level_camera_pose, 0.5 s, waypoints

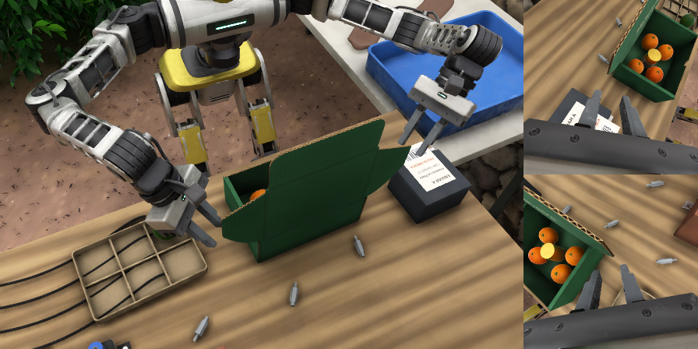R -73 720 412, 53 84 -12, -32 7 -95, 30. L 305 694 594, -44 78 -44, -72 0 70, 30. Camera 1724, 1 80 60, 100 -2 0
R482680353553584488468507405030 L576674398456578456428500570030

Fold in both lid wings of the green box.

R480672345557582506511500401030 L577672392460582459428500569030
